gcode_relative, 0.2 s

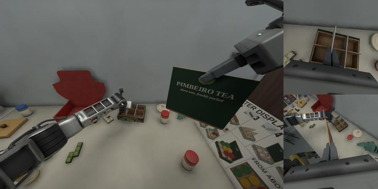R 337 -212 1256, 43 50 -75, 76 -65 0, 2. L 655 30 888, 58 -17 -80, -28 -96 0, 2. Base. Camera 128 -11 1359, 82 -11 -56, -13 -99 0

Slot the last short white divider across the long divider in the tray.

T1 G91 G1 X0.0 Y0.0 Z0.0 A0.0 B0.0 C0.0 S0.0
T2 G91 G1 X-0.1 Y-0.1 Z-2.6 A0.0 B0.0 C0.0 S0.0
